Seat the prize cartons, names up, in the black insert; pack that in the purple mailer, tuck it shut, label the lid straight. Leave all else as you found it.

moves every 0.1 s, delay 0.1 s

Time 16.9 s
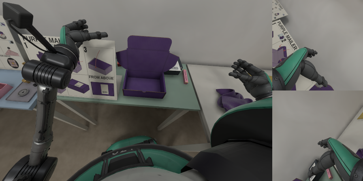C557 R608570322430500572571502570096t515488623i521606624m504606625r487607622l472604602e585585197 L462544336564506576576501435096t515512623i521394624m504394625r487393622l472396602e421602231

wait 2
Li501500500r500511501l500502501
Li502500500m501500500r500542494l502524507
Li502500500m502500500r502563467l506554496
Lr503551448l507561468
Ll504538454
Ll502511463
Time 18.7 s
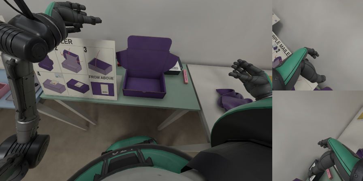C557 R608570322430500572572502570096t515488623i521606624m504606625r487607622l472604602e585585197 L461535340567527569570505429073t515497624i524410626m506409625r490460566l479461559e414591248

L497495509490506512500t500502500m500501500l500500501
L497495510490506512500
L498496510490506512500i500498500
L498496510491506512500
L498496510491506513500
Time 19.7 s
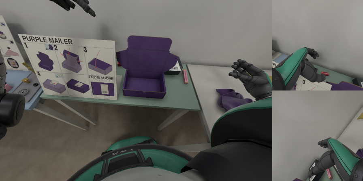C557 R608570322430500572572502570096t515488623i521606624m504606625r487607622l472604602e585585197 L458533350555576534549504413070t515496625i523411626m506411625r490459566l479461560e408562270

L499497510491506513500
L499497510491506512500
L498497510491505512500
L499497510491505513500
L499497510491506513500
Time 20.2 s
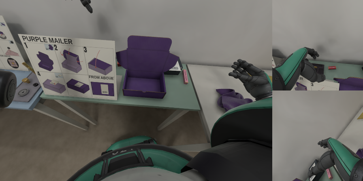C557 R608570322430500572572502570096t515488623i521606624m504606625r487607622l472604602e585585197 L456532355538592513538498408070t515496625i523411626m506411625r490459566l479461560e412548277

L500497510491506512500
L500498509491505511500e512471507
L499498509492505511500e509470504
L499498507494504510500e508474502
L499498505496503507500e507481501
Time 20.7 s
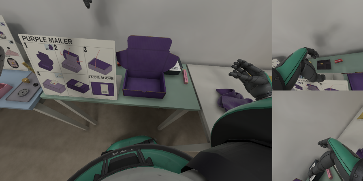C558 R608570322430500572572502570096t515488623i521606624m504606625r487607622l472604602e585585197 L455531359516598493529489405070t515496625i523411626m506411625r490459566l479461560e419532281

L500498503498502504500
hold
L499500500500500500500
L499500500
hold
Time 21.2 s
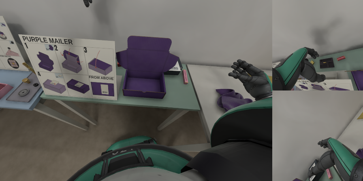C557 R608570322430500572572502570096t515488623i521606624m504606625r487607622l472604602e584586197 L455531361509599489527487405070t515496625i523411626m506411625r490459566l479461560e421527282

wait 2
R500499500 L500499500
R500496500e497502502 L500496499
R500491499e495501504 L500490499e504494499
R500485499e494496505 L500484499e507489498
R500481499e495491504 L501480498e508484497
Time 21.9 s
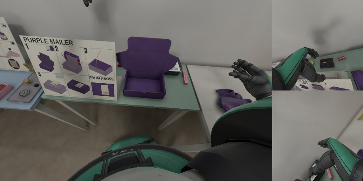C557 R608570322430500572572502570096t515488623i521606624m504606625r487607622l472604602e583587199 L454530361509599489527487405070t515496625i523411626m506411625r490459566l479461560e422527282

R500477499501500500500e497487504 L501476498e509479496
R500474499e499485503 L500474499e509477496
R500477500e499484503 L500477500e508478496
R499479500e499484502 L500480501e506479496
R499479500e499484502 L500480501e505479496
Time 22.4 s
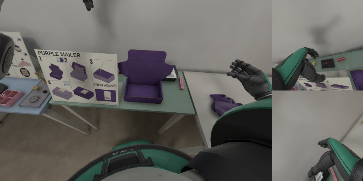C555 R607569327430499572572501570096t515488623i521606624m504606625r487607622l472604602e581593205 L453530365509599489527487405070t515496625i523411626m506411625r490459566l479461560e425528285

R500481500e499484502 L500481500e505480497
R500481500e499483502 L500481500e504480497
R500479500e500483502 L500480500e505479497
R500480500e500483502 L500480500e505480497
R500482500e499483502 L500482501e504481497
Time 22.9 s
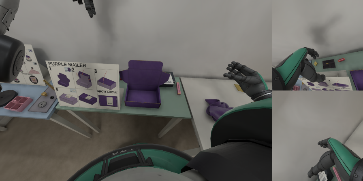C553 R606570330430499572572501570096t515488623i521606624m504606625r487607622l472604602e580596210 L452531369509599489527487405070t515496625i523411626m506411625r490459566l479461560e427528287

R500481500e499483502 L500481501e504480497
R499481500e499483502 L499482500e503481498
R499482500499500500500e498483502 L500483500e503483498
R500482500e498483503 L500482500e503481498
R500481500e498482503 L500481500e503481498
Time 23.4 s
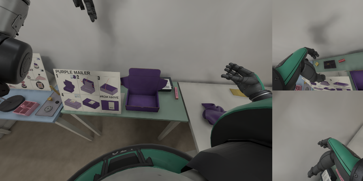C551 R605571333430499572572501570096t515488623i521606624m504606625r487607622l472604602e578598213 L452532372509599489527487405070t515496625i523411626m506411625r490459566l479461560e429528288

R500481500e498482502 L500481500e504481499
R500481500e498482502 L500481501e504480499
R500481500e498482503 L499482501e503481499
R500480500e498482503 L500481500e503481499
R500481500e497483503 L500482500e503483500
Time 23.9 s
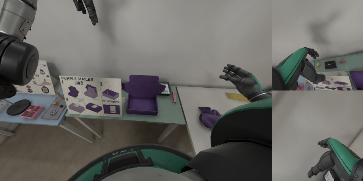C550 R605572335430500572572501570096t515488623i521606624m504606625r487607622l472604602e577600216 L451533374509599489527487405070t515496625i523411626m506411625r490459566l479461560e431529289

R500486500e495484504 L500486500e503487500
R499491500e494488504 L500491500e502492501
Re496495503 Le502497501
hold
hold
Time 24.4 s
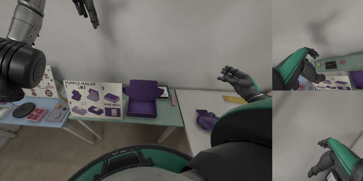C550 R605575335430500572572501570096t515488623i521606624m504606625r487607622l472604602e574602219 L451536374509599489527487405070t515496625i523411626m506411625r490459566l479461560e432532290

hold
R501498500
hold
B500502496
B500507487
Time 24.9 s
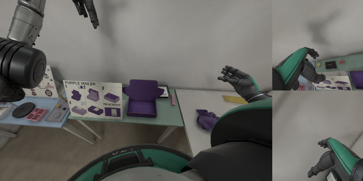C550 R605575336430500572572501570096t515488623i521606624m504606625r487607622l472604602e574602219 L451536374509599489527487405070t515496625i523411626m506411625r490459566l479461560e432532290

B501512477
B502516468
B502521459
B503526450
B504529443
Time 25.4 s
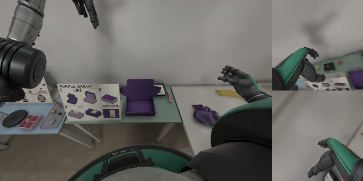C550 R605575336430500572572502570096t515488623i521606624m504606625r487607622l472604602e574602219 L451536374509599489527487405070t515496625i523411626m506411625r490459566l479461560e432532290

B504532436
B504536430
B505538426
B505539423
B505540421
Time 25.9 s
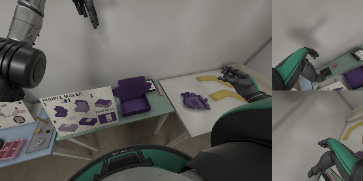C550 R605575336430500572572501570096t515488623i521606624m504606625r487607622l472604602e574602219 L451535374509599489527487405070t515496625i523411626m506411625r490459566l479461560e432532290

B506541420
B506541420
B505540422
B505538425
B505536430
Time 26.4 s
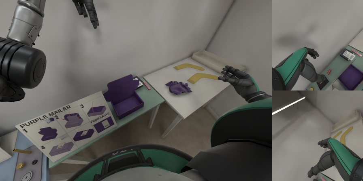C550 R605574336430500572572501570096t515488623i521606624m504606625r487607622l472604602e574602219 L451535374509599489527487405070t515496625i523411626m506411625r490459566l479461560e432532290

B504533435
B504529441
B503526449
B502522458
B501517466
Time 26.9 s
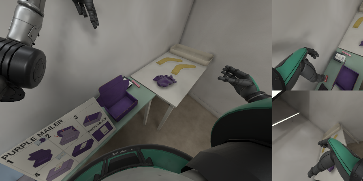C550 R605574336430500572572501570096t515488623i521606624m504606625r487607622l472604602e575602219 L451535374509599489527487405070t515496625i523411626m506411625r490459566l479461560e432532290

B501512476
B501508486
hold
hold
hold
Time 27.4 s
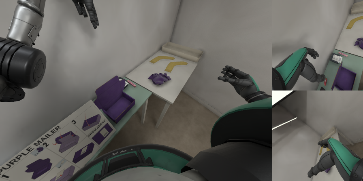C550 R605574336430500572572501570096t515488623i521606624m504606625r487607622l472604602e575602219 L451535374509599489527487405070t515496625i523411626m506411625r490459566l479461560e432532290

hold
hold
hold
hold
hold
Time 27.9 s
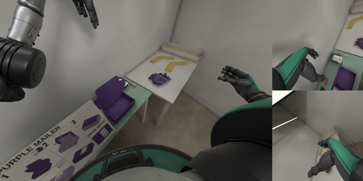C550 R605574336430500572572501570096t515488623i521606624m504606625r487607622l472604602e574602219 L451535374509599489527487405070t515496625i523411626m506411625r490459566l479461560e432532290

R500500500
hold
L499501500501500500500t500505500i500496500m500495500
L497505501505500499500t500510500i500490500m500490500
L495510501508500498500t500515499i500488500m500485500e481524496
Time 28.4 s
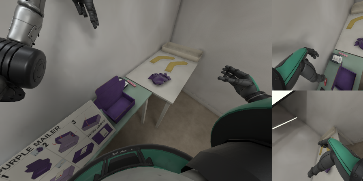C550 R605574336430500572572501570096t515488623i521606624m504606625r487607622l472604602e574602219 L451536374509599490527487405072t515497625i523410626m506410625r490459566l479461560e432532290

L494516502512500497500t500512498i500491499m500488500
L492519502514499497500i500494499
L492522502516499497500i500497499
L492524502517500496500
L491526502517501496500
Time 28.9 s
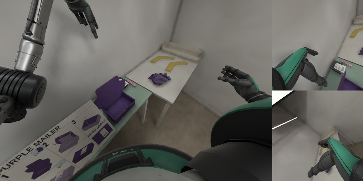C550 R605574335430500572572501570096t515488623i521606624m504606625r487607622l472604602e574602219 L448545376514598513528509404096t515512623i523397625m506394625r490459566l479461560e421551286

L490528502517501497500
L489531501517501497500
L488533500517501497500
L486537499517502497500
L485541498516503498500
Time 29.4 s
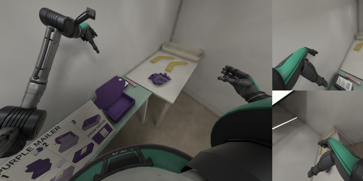C550 R605574335430500572572501570096t515488623i521606624m504606625r487607622l472604602e574602219 L443560378520588543527537411096t515512623i524394624m506394625r490459566l479461560e411575271

L483545497515504498500
L482548495513505499500
L481549493510506501500
L481548492506507502500
L482546490502507503500e478496477
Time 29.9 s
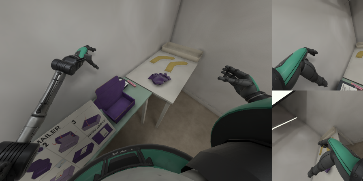C550 R605574336430500572572501570096t515488623i521606624m504606625r487607622l472604602e574602219 L435584376526574562521558422096t515512623i524394624m506394625r490459566l479461560e405590250

L482544489499507505500e474487482
L483542487495508507500e472480488
L483540486492509507500
L483540485490509508500
L483539484489509509500
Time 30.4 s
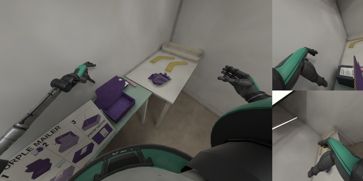C550 R605574336430500572572501570096t515488623i521606624m504606625r487607622l472604602e574602219 L425608369528579555503556417096t515512623i524394624m506394625r490459566l479461560e392583241

L483539484489509509500
L482539484489508508500
L483539484489508508500
L484540484489509509500
L484540484489509509500
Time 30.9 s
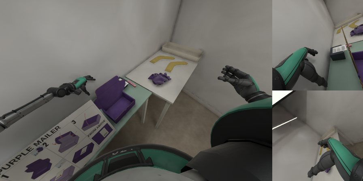C550 R605574335430500572572501570096t515488623i521606624m504606625r487607622l472604602e574602219 L415631359521592534482537409096t515512623i524394624m506394625r490459566l479461560e383569244

L485541484489509509500
L485540484489509509500
L485540484489509509500
L486537485490508508500
L488532488491507507500
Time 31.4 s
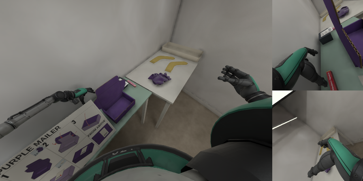C550 R605574335430500572572501570096t515488623i521606624m504606625r487607622l472604602e574602219 L406654349508599511461514409096t515512623i524394624m506394625r490459566l479461560e388574247

L490525491493505506500
L493517493496503504500
L497508496498502502500
hold
hold
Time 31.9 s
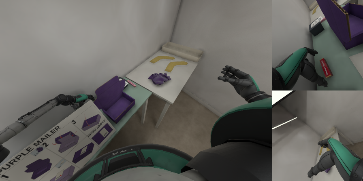C550 R605574335430500572572501570096t515488623i521606624m504606625r487607622l472604602e574602219 L401666344500600500453500412096t515512623i524394624m506394625r490459566l479461560e393577251

hold
hold
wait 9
L501506498t500490502i500504501m500504500
L502512497i500505501
L502517496t500491501i500505501m500505500
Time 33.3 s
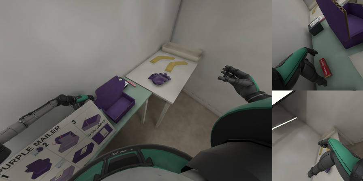C550 R605574336430500572572501570096t515488623i521606624m504606625r487607622l472604602e574602219 L402667344500600500453500412096t515508624i524397625m506396625r490459566l479461560e393578251

L501518497t500495500i500505500m500505500
L501515499t500496500i500505500m500505500
L501512500t500495500i500504500m500505500
L500508500t500495500i500504500m500505500
L499504500t500495500i500504500m500505500
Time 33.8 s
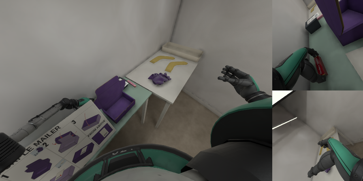C550 R605574335430500572572501570096t515488623i521606624m504606625r487607622l472604602e574602219 L402675343500600500453500412079t515498624i523405626m506404625r490459566l479461560e398582253

L500502500t499500500i500499500m501505500
L500499499t500496500i500501500m500501500r500500499
L499490498t500491501i500503501m500502500r500500498l500500498
L499482495500501500500t501486501i500506501m500504500r500500497
L498483481499506500500m500506500r500500497l501500497e477487481
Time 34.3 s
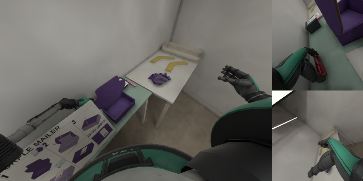C550 R605574335430500572572501570096t515488623i521606624m504606625r487607622l472604602e574602218 L402673342500600500452500412077t515497625i524405626m506405625r490460565l479461559e398582252

L496491465499511499500r500500497e476489474
L492497457499511499500r500500497l501499497
L487500454499509499500r500500497
L482499456499507499500r500500497l500500498
L479498459500505499500r500500497l500500498
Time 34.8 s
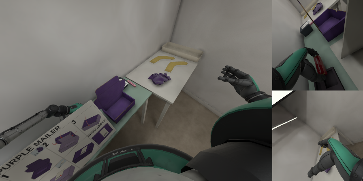C550 R605574336430500572572501570096t515488623i521606624m504606625r487607622l472604602e574602219 L398669322500600499439499421076t515496625i524405626m506405625r491460561l479460555e385576238

L478496463
L477496465500501500500t501489500r499499497l500499498
L478496467
L479496470500500500500
L483497476501500500500r500499499l500499499
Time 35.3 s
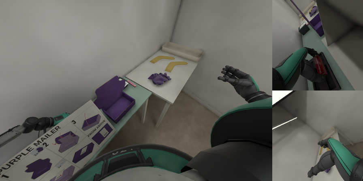C550 R605574336430500572572501570096t515488623i521606624m504606625r487607622l472604602e574602219 L386667303500600499436500423075t516496625i524405626m506405625r490459557l479459552e379570222

L487498483
L494499491
Lt500489500r500498499
hold
hold
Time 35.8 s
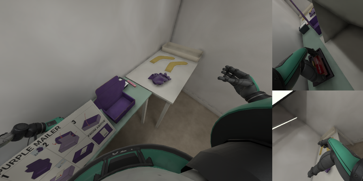C550 R605574336430500572572501570096t515488623i521606624m504606625r487607622l472604602e574602219 L381667297500600500436501423075t516496625i524405626m506405625r490457556l478459551e377567216

hold
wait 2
L499501501497500499500
L499502501493499497500
L499502501491499495500
L499503501491500495500
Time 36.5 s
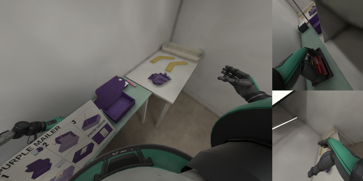C550 R605574336430500572572501570096t515488623i521606624m504606625r487607622l472604602e574602219 L381667297504600494437497423075t516496625i524405626m506405625r490457556l478459551e377568219

L499505501492500496500
L499507501493499496500
L500507500495500498500
L500505500
L501502502
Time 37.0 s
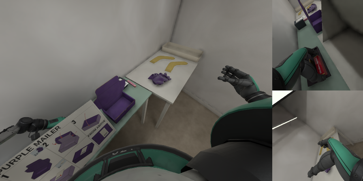C550 R605574335430500572572501570096t515488623i521606624m504606625r487607622l472604602e574602219 L381670296510598481436492423075t516496625i524405626m506405625r490457556l478459551e380573226

L503501503501500500500e500499503
L502501502503500498500e500500501
L498501499504500497500
L497502500503500497500
L496500502502500499500
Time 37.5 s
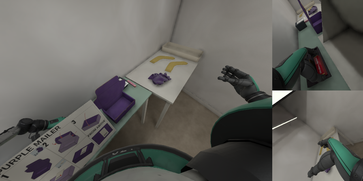C550 R605574335430500572572501570096t515488623i521606624m504606625r487607622l472604602e574602219 L381671297513598485436497423075t516496625i524405626m506405625r490457556l478459551e381573227

L499500501504500504500
L501501498507500509500
L503501496508500510500
L504501497508500509500
L503502498505500506500
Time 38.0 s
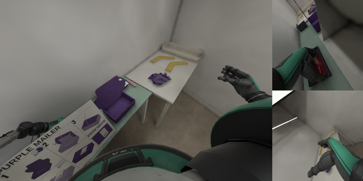C550 R605574336430500572572501570096t515488623i521606624m504606625r487607622l472604602e574602219 L381672297502600496436498423075t515496625i524405626m506405625r490457556l478459551e379571222

L501503499
L500503500
L500503500
hold
hold
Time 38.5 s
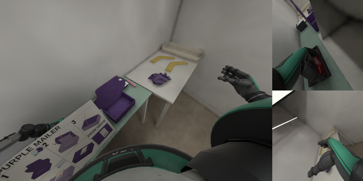C550 R605574335430500572572501570096t515488623i521606624m504606625r487607622l472604602e574602218 L381674297498600498436498423075t516496625i524405626m506405625r490457556l478459551e379571219

hold
Lt500495500i500503500m500503500
Lt501500500i500501500m500501500
Lt500501500i500499500m500499500
L500499500t500501500i500498500m500498500
Lt500501500i500497500m500497500
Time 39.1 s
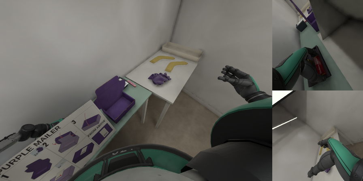C550 R605574335430500572572501570096t515488623i521606624m504606625r487607622l472604602e574602219 L381674297498600498436498423079t516498625i524404626m506404625r490457556l478459551e379571219

Lt500502500i500497500m500497500
Lt500504500i500497500m500497500
Lt500506500i500499500r500501502l500501503
Lr500502506
Lt499503500r500502504l501503504
Lr500502506l501501504
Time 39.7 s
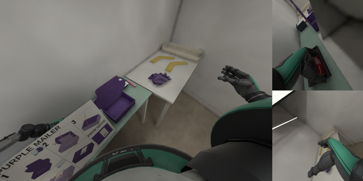C550 R605574335430500572572501570096t515488623i521606624m504606625r487607622l472604602e574602219 L381673297498600498436498423089t516504625i524401626m506401625r490458558l478459553e379571219

Lr500501505l500500503
L500494501501499500500t500501500l500500503
L499483502
L494482505503496500500r500500501
L488490511506490500500l500500501
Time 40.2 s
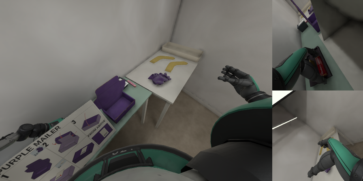C550 R605574335430500572572501570096t515488623i521606624m504606625r487607622l472604602e574602219 L381670297498600499437498422091t515506625i524401626m506400625r490460565l478461558e378569218

L484499514507486500500r500500501
L481503514507485500500
L477503507507484500500
L474502494504483500500
L472499482501483499500
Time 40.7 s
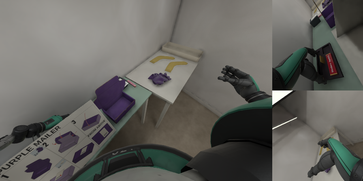C550 R605574335430500572572501570096t515488623i521606624m504606625r487607622l472604602e574602219 L372669303497599510458508410091t515506625i524401626m506400625r490460566l478461559e379570216

L471497474499484499500
L471497469498485498500
L471497466497485497500
L473496465496486497500
L475496466495488497500e498486485
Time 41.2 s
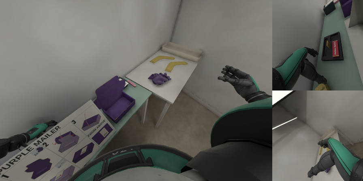C550 R605574336430500572572501570096t515488623i521606624m504606625r487607622l472604602e574602219 L356668289497600507488507401091t515506625i524401626m506400625r490460566l478461559e377564207

L479496471496490498500e499490487
L484497477497492499500e499493491
L490498486498495499500e500496495
hold
hold
